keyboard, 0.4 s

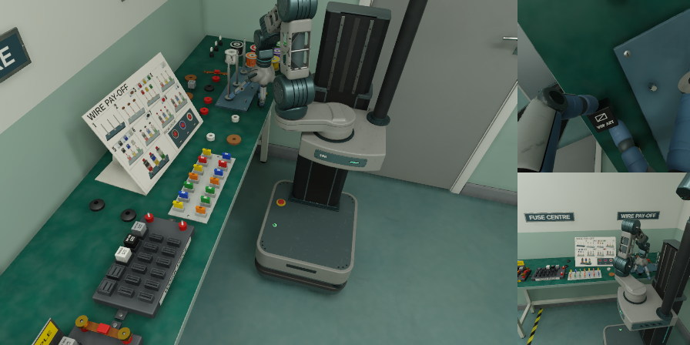R 51 832 1288, 0 100 0, -7 0 100, 26, tips 0 -22 157, 124 0 139, 0 23 158, -123 0 139. Base. Camera 869, 3 70 71, 100 -5 0

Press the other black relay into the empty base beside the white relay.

> a20 r35 s37 q6 x18 thumb 0 12 -9 index -9 0 6 middle 0 -18 -16 ring 8 0 6
